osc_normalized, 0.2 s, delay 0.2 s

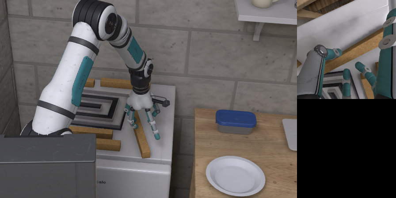R 539 -290 921, 10 -6 -99, -14 99 -7, 44, tips 0 -30 147, 110 -36 132, 17 24 147, -17 24 146, -110 -36 132. Base. Camera -958 -148 2016, 83 -9 -55, -8 -100 5

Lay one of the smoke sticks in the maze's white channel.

[-0.003, 0.007, -0.087, 0.015, 0.020, 0.000, 0.45, 0.000, 0.000, 0.000, 0.000, 0.000, 0.000, 0.000, 0.000, 0.000, 0.000, 0.000, 0.000, 0.000, 0.000, 0.000, 0.000, 0.000, 0.000]
